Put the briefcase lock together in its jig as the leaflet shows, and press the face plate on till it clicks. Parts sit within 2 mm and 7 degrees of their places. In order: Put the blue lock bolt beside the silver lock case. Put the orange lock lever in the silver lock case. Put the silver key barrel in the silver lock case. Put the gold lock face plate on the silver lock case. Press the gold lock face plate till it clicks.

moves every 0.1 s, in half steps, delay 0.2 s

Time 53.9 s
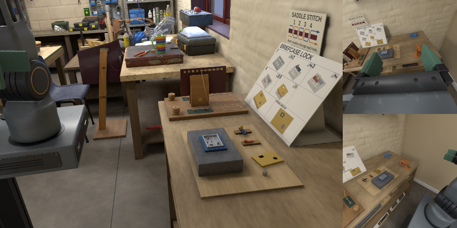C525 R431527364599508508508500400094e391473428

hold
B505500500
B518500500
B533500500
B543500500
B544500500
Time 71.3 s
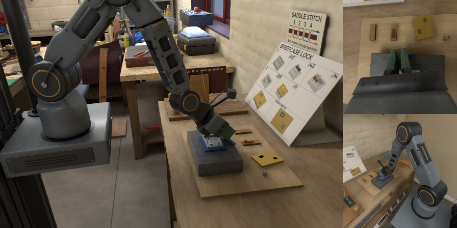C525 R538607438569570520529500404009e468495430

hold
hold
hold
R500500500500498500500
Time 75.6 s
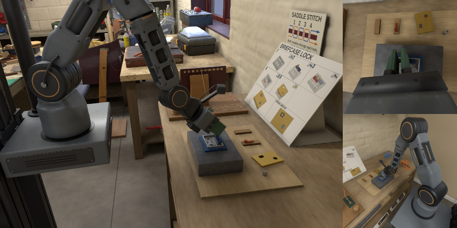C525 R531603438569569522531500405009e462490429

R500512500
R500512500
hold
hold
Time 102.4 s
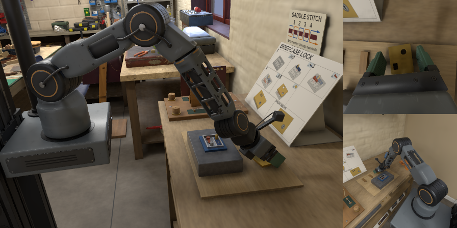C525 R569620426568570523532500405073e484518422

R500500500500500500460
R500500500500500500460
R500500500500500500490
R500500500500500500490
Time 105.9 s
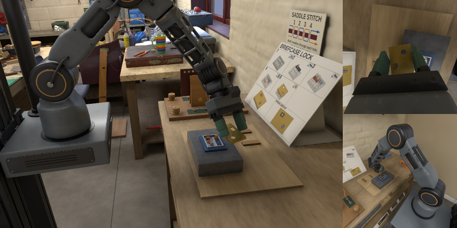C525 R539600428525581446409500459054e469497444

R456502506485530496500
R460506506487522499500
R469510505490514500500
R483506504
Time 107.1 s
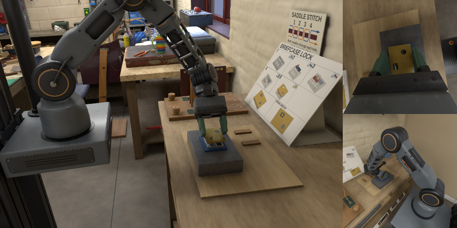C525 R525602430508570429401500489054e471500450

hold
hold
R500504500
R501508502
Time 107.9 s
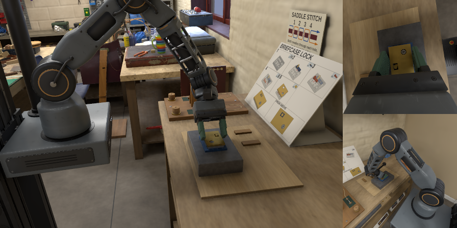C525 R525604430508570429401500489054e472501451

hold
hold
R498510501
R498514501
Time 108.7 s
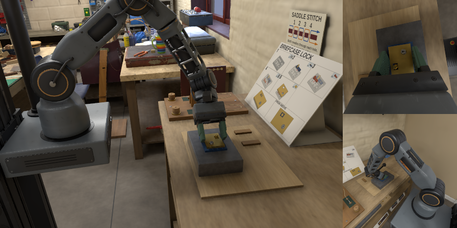C525 R525606430508569428401500489055e473503451

R500524500
hold
R499518498
R499512498
R499506498
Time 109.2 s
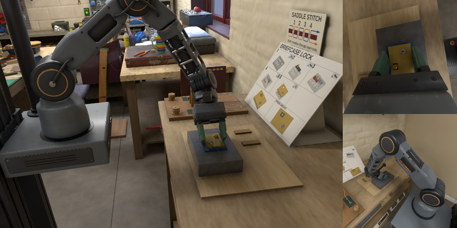C525 R525606430508569428401500489055e473503451

R500502500
hold
R500502500
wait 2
R500500500
R500496500
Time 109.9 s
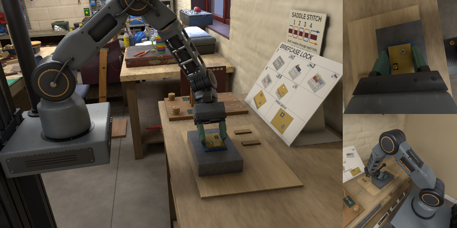C525 R525606430508569428401500489054e473503451

hold
R500494500
hold
hold
hold
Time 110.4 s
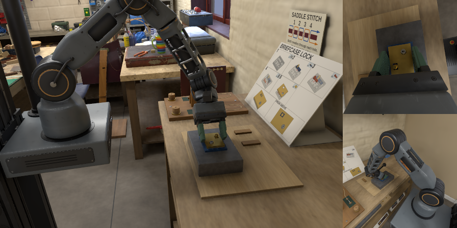C525 R525606430508570429401500489054e473502451

R500502500
R500504500
R500504500
hold
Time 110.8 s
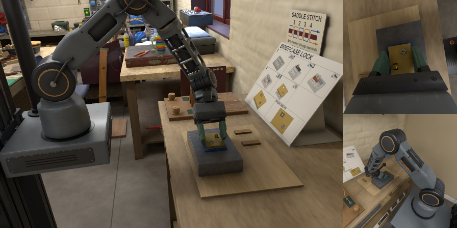C525 R525606430508570429401500489054e473502451

hold
R500502500500500500510
R500502500500500500508
hold
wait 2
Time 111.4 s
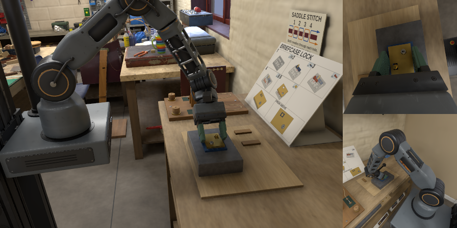C525 R525606430508569428401500489057e473503451

hold
R499488498
R498466501
R499444508
R497426524
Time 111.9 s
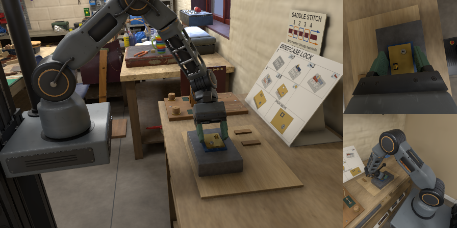C525 R525605430508570429401500489062e473502451

R495424535
R496430539
R498446536
R499458530
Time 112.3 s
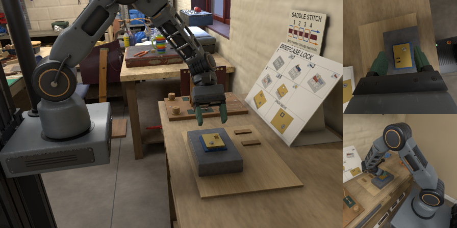C525 R524591435508570429401500489062e465494451

R498472518
hold
hold
hold
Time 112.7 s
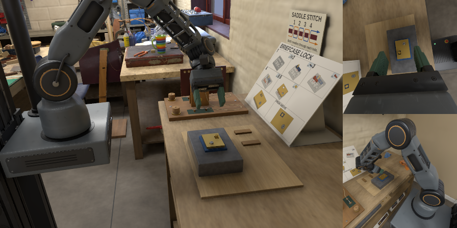C525 R523582441508570429401500489062e460491452

R500500500
hold
hold
hold
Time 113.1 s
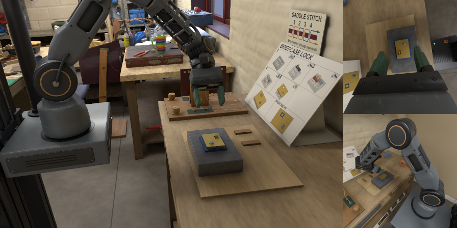C525 R523581441508570429401500489062e460491452

hold
hold
hold
hold
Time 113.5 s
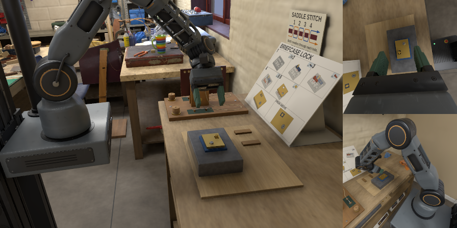C525 R523581441508570429401500489062e460491452

done
